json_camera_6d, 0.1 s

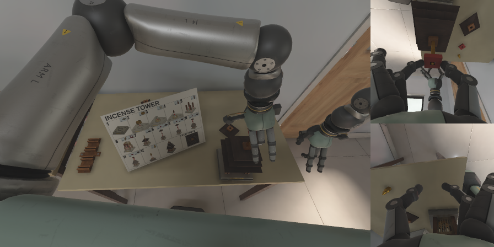R 526 111 685, 0 57 82, -1 82 -57, 39, tips 0 -29 145, 23 103 129, 0 28 147, -23 103 129. L 238 33 511, 31 55 78, 1 -82 57, 33, tips 0 27 145, 23 -92 137, 0 -24 146, -23 -93 136. Base. Camera 740, 0 -57 -82
{"right": {"position": [0.526, 0.111, 0.685], "rotation": [1.000, 0.011, -0.009, -0.014, 0.822, -0.569], "gripper": 0.039, "thumb": [0.000, -0.029, 0.145], "index": [0.023, 0.103, 0.129], "middle": [0.000, 0.028, 0.147], "ring": [-0.023, 0.103, 0.129]}, "left": {"position": [0.238, 0.033, 0.511], "rotation": [-0.952, 0.167, 0.255, 0.009, -0.821, 0.570], "gripper": 0.033, "thumb": [0.000, 0.027, 0.145], "index": [0.023, -0.092, 0.137], "middle": [0.000, -0.024, 0.146], "ring": [-0.023, -0.093, 0.136]}, "base": [0.000, 0.000, 0.000]}

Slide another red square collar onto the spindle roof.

{"right": {"position": [0.526, 0.111, 0.685], "rotation": [1.000, 0.010, -0.010, -0.014, 0.822, -0.569], "gripper": 0.039, "thumb": [0.000, -0.030, 0.145], "index": [0.023, 0.103, 0.129], "middle": [0.000, 0.028, 0.147], "ring": [-0.023, 0.102, 0.129]}, "left": {"position": [0.238, 0.033, 0.511], "rotation": [-0.952, 0.167, 0.256, 0.009, -0.821, 0.570], "gripper": 0.018, "thumb": [0.000, 0.024, 0.145], "index": [0.023, -0.092, 0.136], "middle": [0.000, -0.020, 0.146], "ring": [-0.023, -0.092, 0.136]}, "base": [0.000, 0.000, 0.000]}
